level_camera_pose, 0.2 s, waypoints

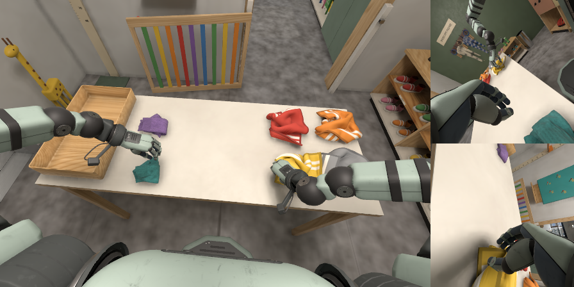R 226 635 258, 26 95 15, -47 -1 88, 28, tips 12 19 105, 18 59 105, 3 59 105, -11 61 102. L -205 561 296, 18 98 1, -98 18 2, 6, tips 13 -30 104, 18 -48 105, 3 -49 106, -11 -49 102. Base. Head 5 58. Camera 687, 0 85 53, 100 0 0
R557659314526595515453499588028t500500500i500500500m500500500r500500500 L449640324518598501402518502006t500500500i500500500m500500500r500500500 B500500500 E500500

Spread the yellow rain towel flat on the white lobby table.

R557666314523595521452493587028m500501501 L449640324519598501402519502005i500499499m500499499 B500501500
